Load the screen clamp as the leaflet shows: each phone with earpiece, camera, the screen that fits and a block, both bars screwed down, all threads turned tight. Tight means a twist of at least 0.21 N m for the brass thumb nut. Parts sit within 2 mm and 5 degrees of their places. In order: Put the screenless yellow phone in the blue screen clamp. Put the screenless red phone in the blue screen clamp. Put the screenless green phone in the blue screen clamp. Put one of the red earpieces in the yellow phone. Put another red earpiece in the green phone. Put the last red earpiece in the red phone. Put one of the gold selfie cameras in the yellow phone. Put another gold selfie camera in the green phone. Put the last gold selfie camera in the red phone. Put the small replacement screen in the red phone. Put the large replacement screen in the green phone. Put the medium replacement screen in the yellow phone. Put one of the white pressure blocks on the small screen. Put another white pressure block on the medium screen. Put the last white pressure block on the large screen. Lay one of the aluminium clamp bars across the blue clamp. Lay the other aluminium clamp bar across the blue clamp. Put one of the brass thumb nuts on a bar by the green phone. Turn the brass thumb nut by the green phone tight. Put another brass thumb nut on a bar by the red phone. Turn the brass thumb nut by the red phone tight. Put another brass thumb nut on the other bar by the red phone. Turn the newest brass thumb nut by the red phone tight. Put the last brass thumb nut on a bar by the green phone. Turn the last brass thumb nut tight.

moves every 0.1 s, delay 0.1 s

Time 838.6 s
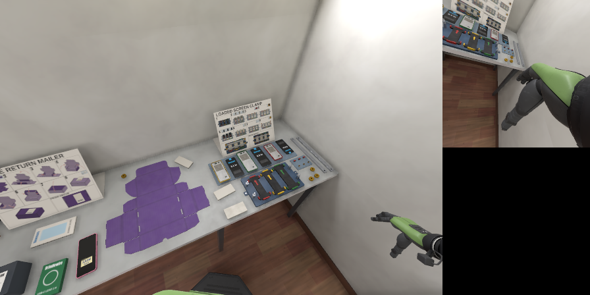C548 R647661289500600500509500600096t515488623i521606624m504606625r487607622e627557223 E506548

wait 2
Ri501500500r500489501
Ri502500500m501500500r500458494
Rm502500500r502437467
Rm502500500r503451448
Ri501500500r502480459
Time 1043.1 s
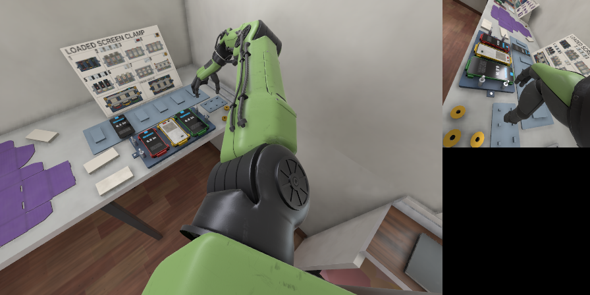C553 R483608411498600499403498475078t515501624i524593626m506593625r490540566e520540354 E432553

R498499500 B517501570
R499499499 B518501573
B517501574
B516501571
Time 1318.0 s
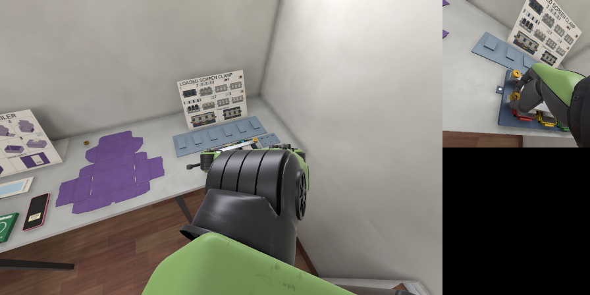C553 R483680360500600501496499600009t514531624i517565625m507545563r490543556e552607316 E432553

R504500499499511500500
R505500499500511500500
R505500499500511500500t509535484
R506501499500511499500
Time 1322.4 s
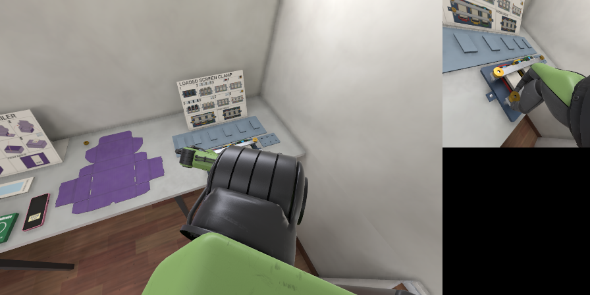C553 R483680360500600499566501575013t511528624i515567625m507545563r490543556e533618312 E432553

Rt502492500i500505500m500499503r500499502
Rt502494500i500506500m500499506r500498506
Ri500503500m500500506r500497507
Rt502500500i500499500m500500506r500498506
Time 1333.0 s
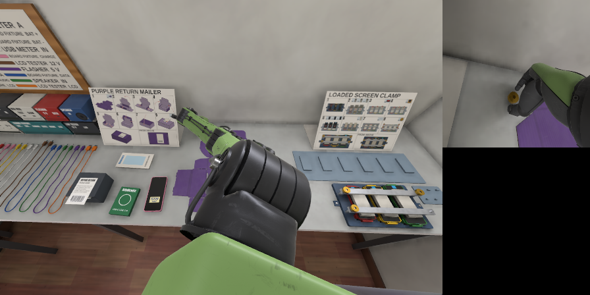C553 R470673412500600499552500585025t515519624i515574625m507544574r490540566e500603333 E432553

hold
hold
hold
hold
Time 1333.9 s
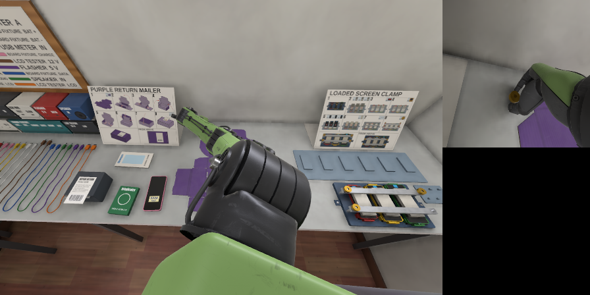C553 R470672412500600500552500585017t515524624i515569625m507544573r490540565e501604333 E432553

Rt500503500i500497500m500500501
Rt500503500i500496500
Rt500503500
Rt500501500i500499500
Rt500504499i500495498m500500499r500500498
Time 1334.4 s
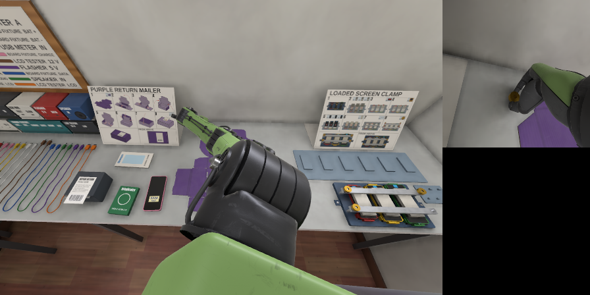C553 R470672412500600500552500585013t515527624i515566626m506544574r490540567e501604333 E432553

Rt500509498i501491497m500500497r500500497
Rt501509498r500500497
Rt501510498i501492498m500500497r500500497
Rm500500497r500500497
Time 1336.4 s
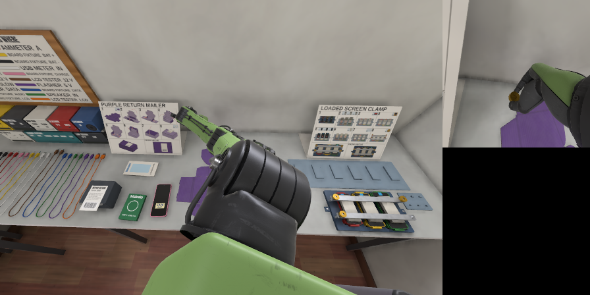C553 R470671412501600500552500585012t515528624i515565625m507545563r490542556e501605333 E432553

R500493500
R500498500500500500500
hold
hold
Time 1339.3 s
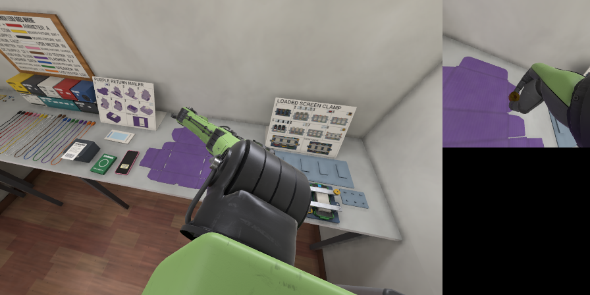C553 R470672412500600500552500585012t515528624i515565625m507545563r490542556e501604333 E432553

B438498526
B445499523
B452499519
B460499516
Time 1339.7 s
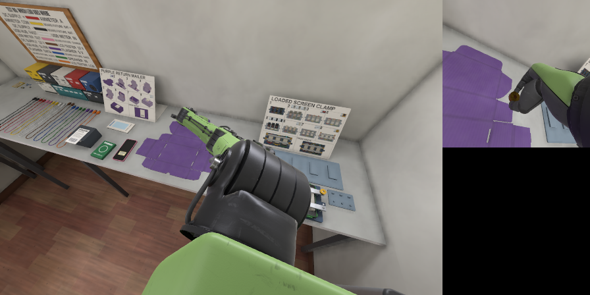C553 R469672412500600500552500585012t515528624i515565625m507545563r490542556e500604334 E432553

R499501501 B468499514
B477499509
B487500504
R499500501 B496500499
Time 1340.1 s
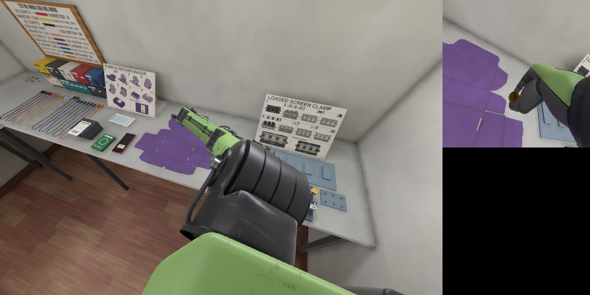C553 R469672412500600500552500585012t515528624i515565625m507545563r490542556e500604334 E432553

B501500493
B502500485
B502500475
R502499500 B502500465
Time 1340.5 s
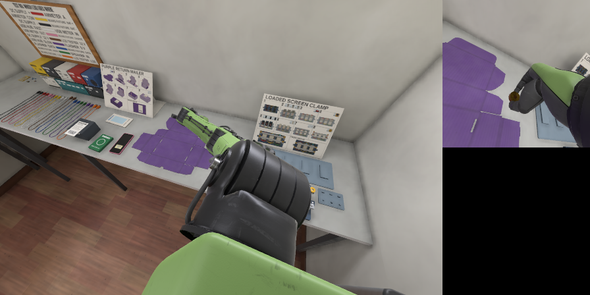C553 R470672412500600500552500585012t515528624i515565625m507545563r490542556e502604333 E432553

B503500455
B503500447
R500500500 B504499440
R500500500 B504499434
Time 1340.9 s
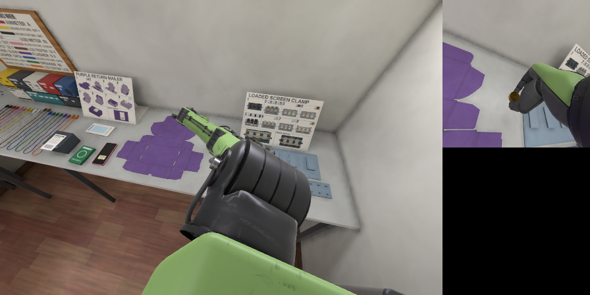C553 R470672412500600500552500585012t515528624i515565625m507545563r490542556e501604333 E432553

B505499428
R501500500 B504499423
B505499419
B505499416
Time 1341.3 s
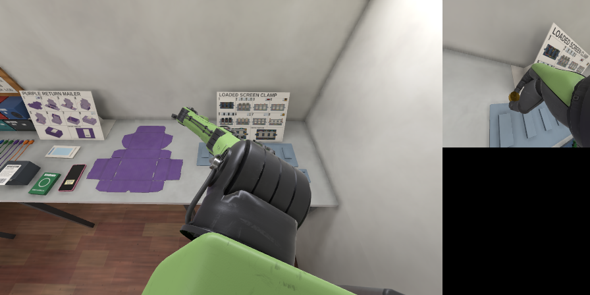C553 R470672412500600500552500585012t515528624i515565625m507545563r490542556e501604333 E432553

B505499415
B505499414
R501499499 B505499414
B505499416
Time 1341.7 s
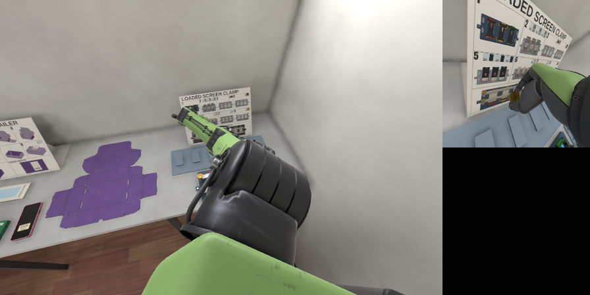C553 R470673412500600500552500585012t515528624i515565625m507545563r490542556e501604333 E432553

B505499419
B505499422
B504499426
B503499432
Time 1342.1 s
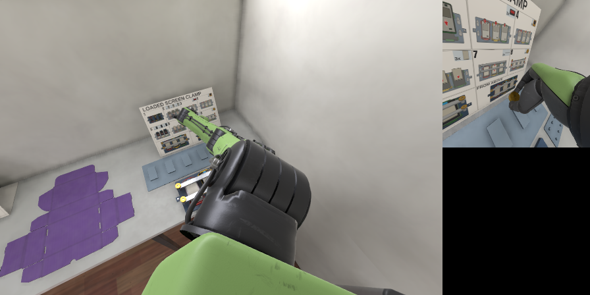C553 R471673412500600500552500585012t515528624i515565625m507545563r490542556e501604333 E432553

R500499499 B503499439
B503499446
R499499499 B503499454
B502499462
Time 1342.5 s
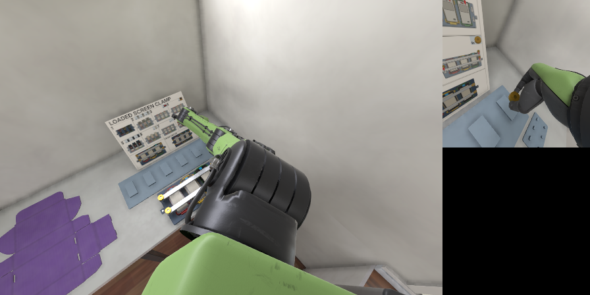C553 R470673412500600500552500585012t515528624i515565625m507545563r490542556e501604333 E432553

R499499499 B501499472
R499499499 B501499481
B500499490
R499499499
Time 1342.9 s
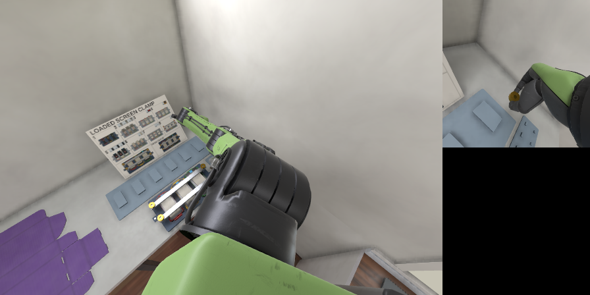C553 R470672412500600500552500585012t515528624i515565625m507545563r490542556e501604333 E432553

hold
hold
hold
R501503494501497499500 B500500500
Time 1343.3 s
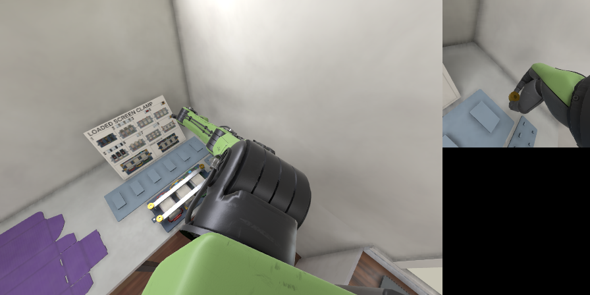C553 R470672412500600500552500585012t515528624i515565625m507545563r490542556e501604333 E432553

R502506487503494498500
R505509478504490498500
R507509473504488498500
R508509468503487499500
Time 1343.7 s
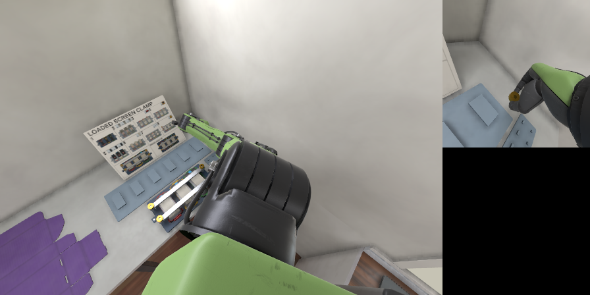C553 R472675406502600504543496590012t515528624i515565625m507545563r490542556e509608330 E432553

R508507466503486499500
R508505462502485499500
R509502460501484500500
R511500455501484500500
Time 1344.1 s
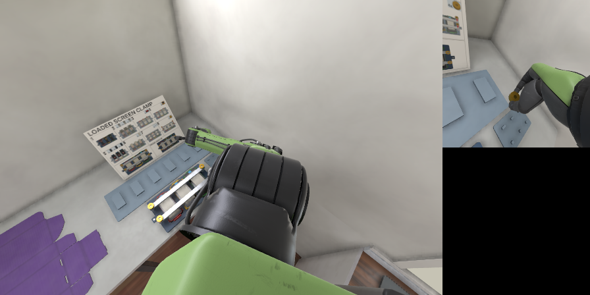C553 R475677391503600508524491597012t515528624i515565625m507545563r490542556e527611324 E432553

R512498453500484501500
R512496450498483500500
R512494449497483500500
R513493448496484500500
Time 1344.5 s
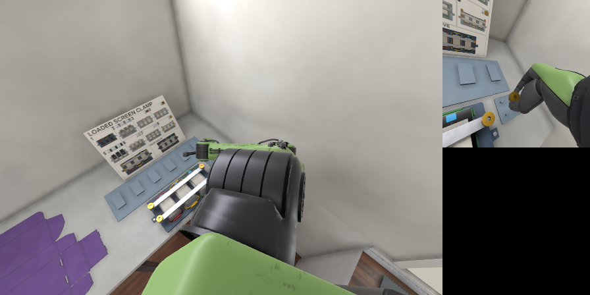C553 R481675372500600508500492600012t515528624i515565625m507545563r490542556e546606321 E432553

R513492450495485500500
R511493458495488499500
R508495468496491499500
R505497478497494499500
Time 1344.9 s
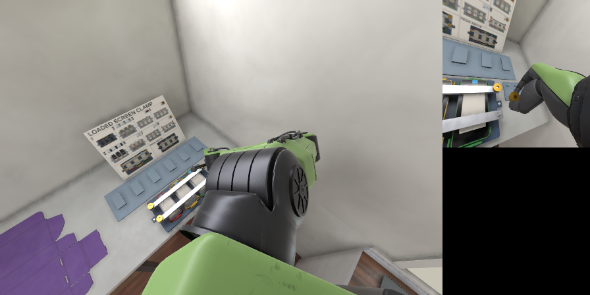C553 R486671354500600503481497598012t515528624i515565625m507545563r490542556e558596322 E432553

R503498486498496500500
R502500492499498500500
hold
hold
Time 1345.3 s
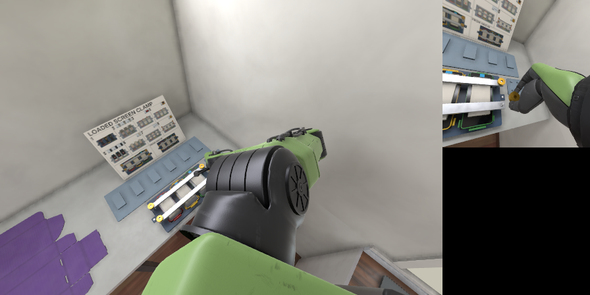C553 R487671349500600500476500597012t515528624i515565625m507545563r490542556e562592322 E432553

R500500500500500500500
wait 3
R500502499
R500508499e500509500
R500517500e500517501
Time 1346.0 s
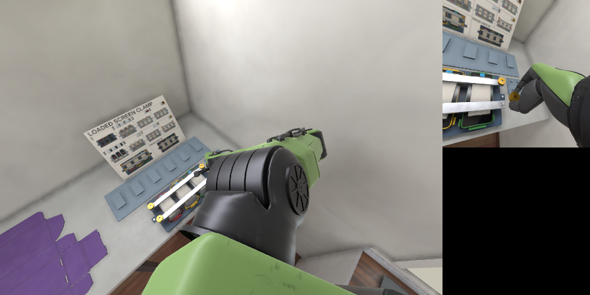C553 R487671349500600500476500597012t515528624i515565625m507545563r490542556e562593322 E432553

R500524500e500524500
R500526500e500525499
R500523499e500523500
R500516499e500516502
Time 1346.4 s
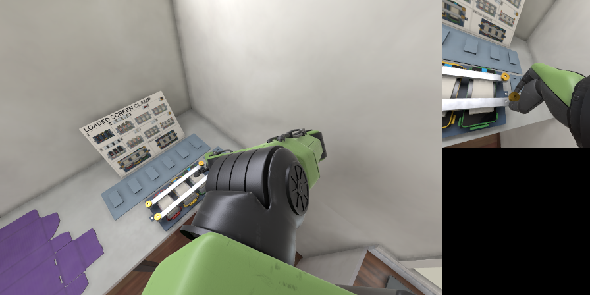C553 R487671349500600500476500597012t515528624i515565625m507545563r490542556e562593321 E432553

R500507499
hold
hold
hold
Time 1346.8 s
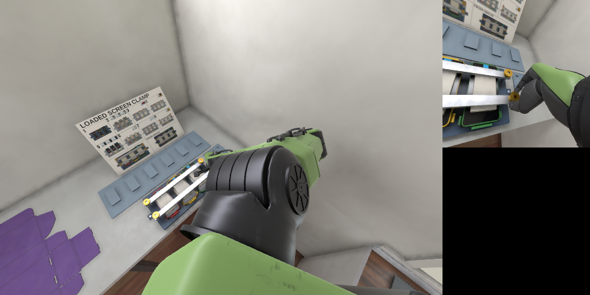C553 R487671349500600500476500597012t515528624i515565625m507545563r490542556e562592322 E432553

hold
hold
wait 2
R498500501
R497500501
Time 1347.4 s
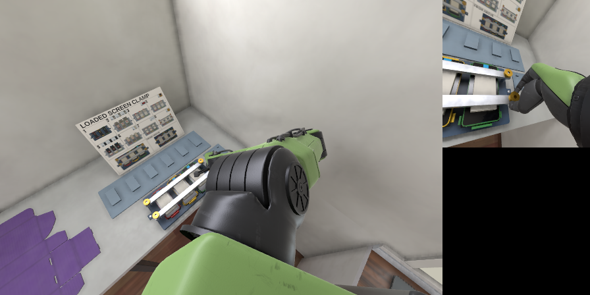C553 R487671349500600500476500597012t515528624i515565625m507545563r490542556e562592322 E432553

R498500501
hold
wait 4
R500501500
R500502500e500502501
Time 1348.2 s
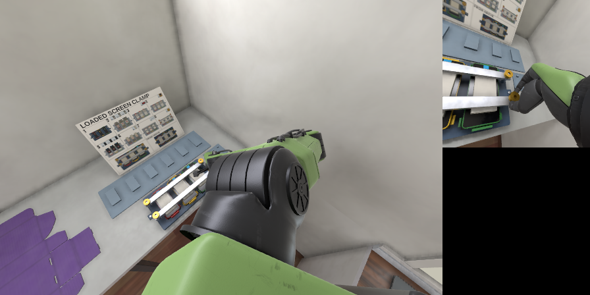C553 R486671349500600500476500597012t515528624i515565625m507545563r490542556e561593321 E432553

R500503500e500504502
R500503500e500505502
R500503500e500504502
R500502500e500504501
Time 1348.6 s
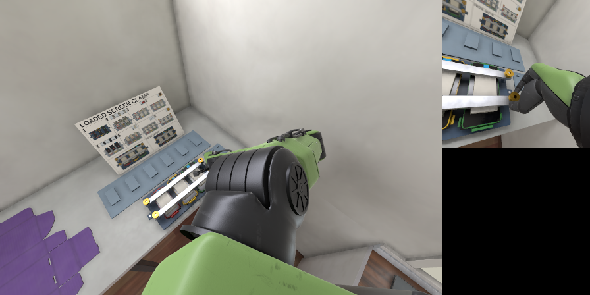C553 R486671349500600500476500597012t515528624i515565625m507545563r490542556e561593322 E432553

R500502500e500502501
Rt501510497r500501500
R500500500
hold
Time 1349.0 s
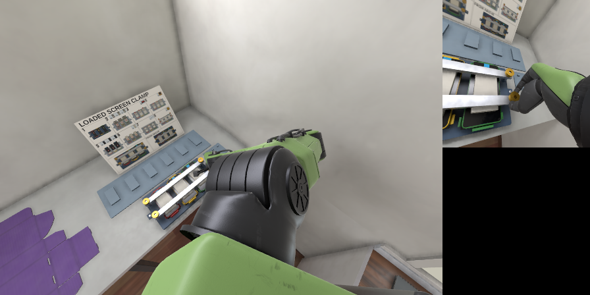C553 R486671349500600500476500597012t515528624i515565625m507545563r490543556e561593322 E432553

hold
Rt500505499i500496499
Rt500501500i500501500
Rt500499500i500502500
Rt500497500i500502500
Rt500498500
Ri500501500
Ri500502500m500499504r500498503
Rt500499500m500498507r500498506
Rm500498507r500497507
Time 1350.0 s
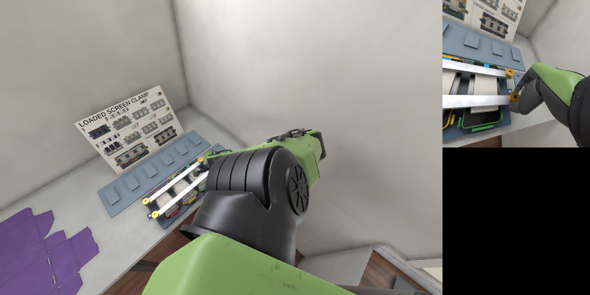C553 R486671349500600500476500597016t515525624i515568625m507545564r490543557e561593322 E432553

Rm500500503r500499506
Rm499500502
Rm499500502r500500502
hold
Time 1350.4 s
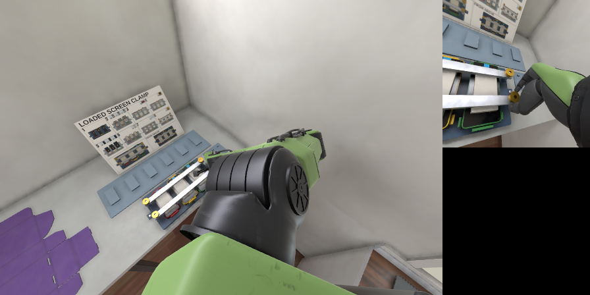C553 R486671349500600500476500597017t514524624i515569625m506543571r490540565e561593322 E432553

R505501500t501502500i500498500m500501503
R513502502t501506499i501494499m500501500r500500499
R514502507t500501500i500498500m500501502r500500501
R507501513501500502500t500498501i500502501r500500501
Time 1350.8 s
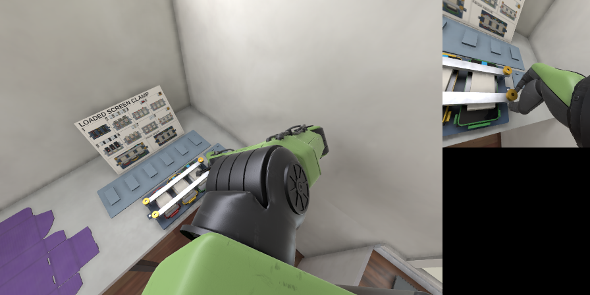C553 R490671350500600500476500597012t515528624i516566625m506543572r490540565e562590323 E432553

R491501512502500502500i499503501
R475500503502500500500
R469500493501500499500
R472499488499500500500t508504500
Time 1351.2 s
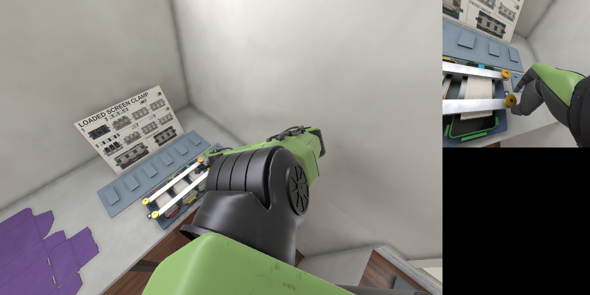C553 R485672353500600502476498597022t504519624i515569626m506544574r490540566e560592323 E432553

R482499485498500500500t511509500
R497500481497500500500t507507499
R512500482497500500500t502501500
R523499489t499499500
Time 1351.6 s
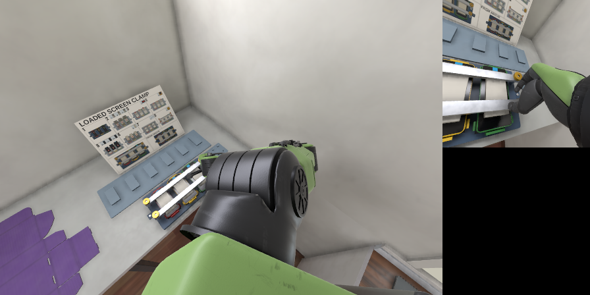C553 R481672346500600498476502597016t517526624i515569626m506544574r490540566e559601316 E432553

R526499499500500499500
R529502507500501497500i499498499
R526502514501501498500i499491498
R514500520502501501500i500488498
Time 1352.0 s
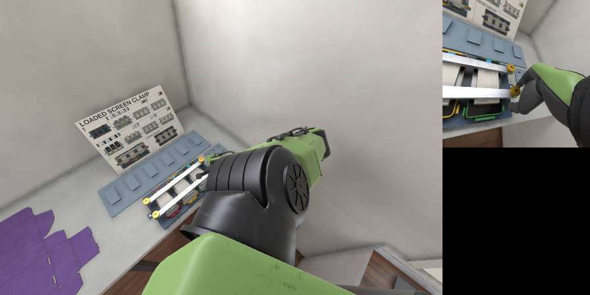C553 R491672346502600498476502597020t515524624i515576626m506544574r490540566e564591321 E432553

R499499520503501503500
R488500514502500502500i500499500
R478501505502500501500i500501501
R470500497502500499500
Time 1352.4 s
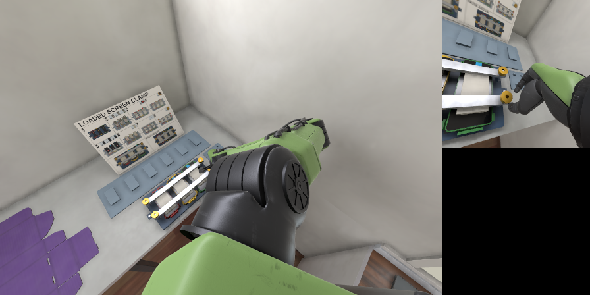C553 R490672353499600501476499597017t514524624i515568625m506544574r490540566e562586326 E432553

R470498488500500499500t505502500
R477498483498500500500t509507500
R491500482497500500500t509510500
R505501482497500500500t502503500
